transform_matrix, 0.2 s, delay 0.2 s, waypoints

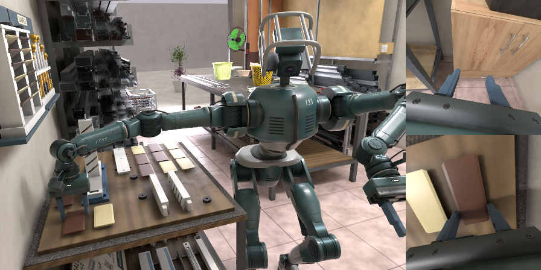R 298 -773 34, 1 0 -100, 22 -98 0, 58. L 661 56 129, 83 -1 -56, -1 -100 0, 54. Base. Camera 1157 -454 532, -95 10 -30, 12 99 -3
right matrix: 0.976 0.218 0.012 0.298 0.218 -0.976 -0.002 -0.773 0.012 0.005 -1.000 0.034; gripper: 0.058
left matrix: 0.559 -0.006 0.829 0.661 -0.003 -1.000 -0.006 0.056 0.829 0.001 -0.559 0.129; gripper: 0.054
base: 0.000 0.000 0.000

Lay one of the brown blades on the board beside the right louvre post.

right matrix: 0.976 0.218 0.013 0.295 0.218 -0.976 -0.002 -0.751 0.012 0.005 -1.000 0.071; gripper: 0.054
left matrix: 0.558 -0.007 0.830 0.661 -0.003 -1.000 -0.006 0.055 0.830 0.001 -0.558 0.129
